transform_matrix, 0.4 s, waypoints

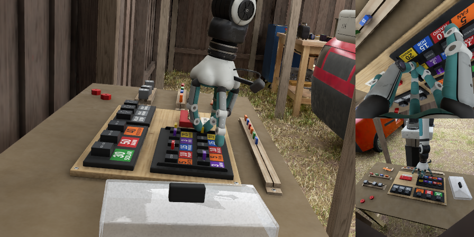R 513 161 908, 14 0 -99, 99 -4 14, 1, tips 0 -7 146, 93 -30 144, 6 8 147, -5 8 147, -91 -29 144. Base. Camera 592 1028 1153, -3 -96 -26, -100 0 8
matrix: 0.039 0.989 0.145 0.513 0.999 -0.039 -0.004 0.161 0.002 0.145 -0.989 0.908; gripper: 0.001; thumb: 0.000 -0.007 0.146; index: 0.093 -0.030 0.144; middle: 0.006 0.008 0.147; ring: -0.005 0.008 0.147; little: -0.091 -0.029 0.144
base: 0.000 0.000 0.000

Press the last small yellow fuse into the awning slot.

matrix: 0.039 0.990 0.134 0.511 0.999 -0.038 -0.005 0.161 0.000 0.134 -0.991 0.906; gripper: 0.000; thumb: 0.000 -0.004 0.143; index: 0.091 -0.029 0.144; middle: 0.004 0.005 0.145; ring: -0.003 0.005 0.145; little: -0.090 -0.029 0.145
